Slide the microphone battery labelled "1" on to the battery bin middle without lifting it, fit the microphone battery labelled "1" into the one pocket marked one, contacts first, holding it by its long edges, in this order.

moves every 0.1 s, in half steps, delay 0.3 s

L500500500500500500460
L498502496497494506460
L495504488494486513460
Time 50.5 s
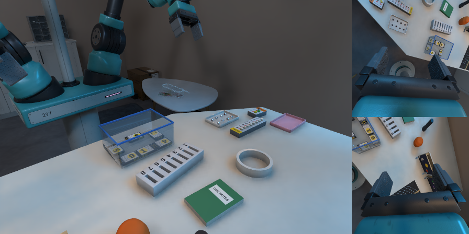C526 R427521336560578482531456416094 L509522451526582450433478429094

L492510476487476523460
L488514468481466536460
L485516463480458544460
L484516461480454546460
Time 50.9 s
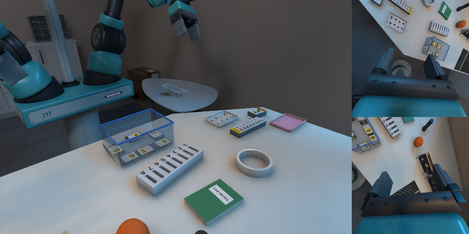C526 R427521336560578482531456416094 L508523449524582449440471425066

L484518461481454545460
L484518461481454545465
L484518461481452545500
L484520461481450545500
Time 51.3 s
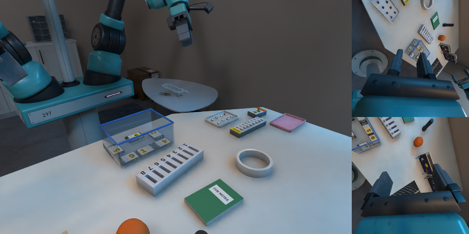C526 R427521336560578481531456416094 L504527441515580442479446419030

L484520461483450543500
L482520460485450543500
L482520460485448543500
L482520460485448543500
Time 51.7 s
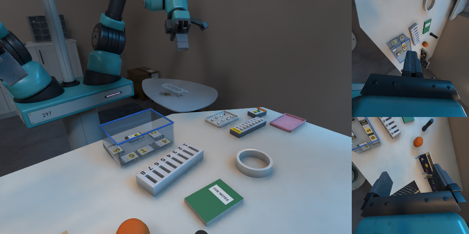C526 R427521336560578481531456416094 L501531432510576436529436429000

L482520460487446545500
L485520460488446543500
L482522460488446543500
L482522460488446543500
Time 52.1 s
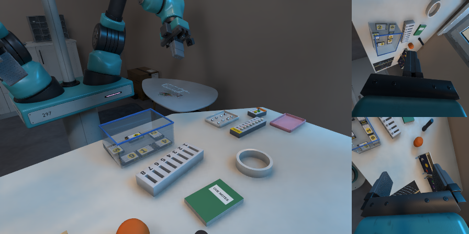C526 R427521336560578481531456416094 L497535424512572432572446456000

L484522461489448542500
L484522461489446542500
L481522461489446542500
L484520461489446539500
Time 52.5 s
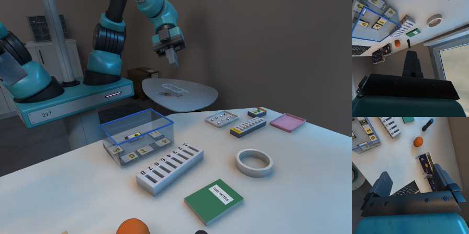C526 R427521336560578481531456416094 L493540415517571431596472495000

L485522463489446539500
L484524461491444540500
L484522461491444540500
L484522461491446537500
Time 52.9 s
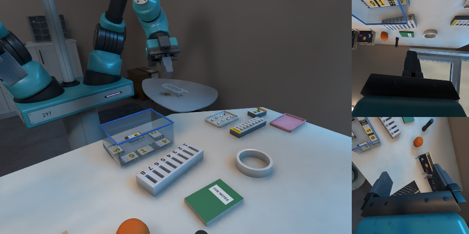C526 R427521336560578481531456416094 L489544406523571434593503536000

L484522464492446536500
L482524463491444537500
L484524464492444536500
L484526464492444536500
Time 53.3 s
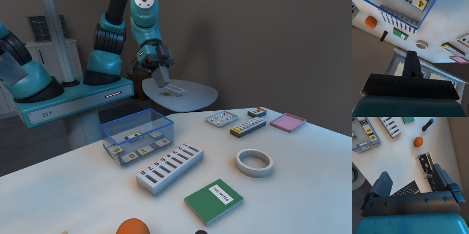C526 R427521336560578481531456416094 L485550397528575440565531570000

L485526465493444534500
L484528464493444534500
L485528465495444533500
L487528470493444532500
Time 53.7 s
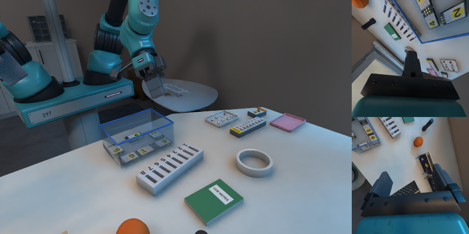C526 R427521336560578481531456416094 L482555389531580449519547586000

L487530475496448529500
L490528481499456526500
L494522486498466520500
L497518492498474514500
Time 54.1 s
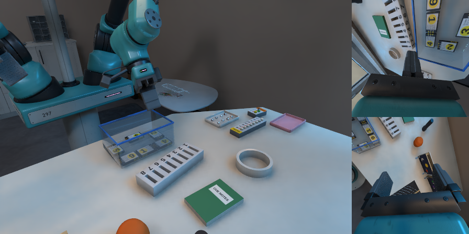C526 R427521336560578481531456416094 L478561382530586459470550581000

L498512496499484507500
L501504499500494503500
L500500500
hold
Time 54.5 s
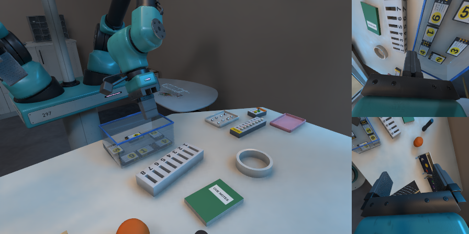C526 R427521336560578482531456416094 L477566380528590465445544571000

hold
L494510497
L487524494
L481542491501502501500
L478558491
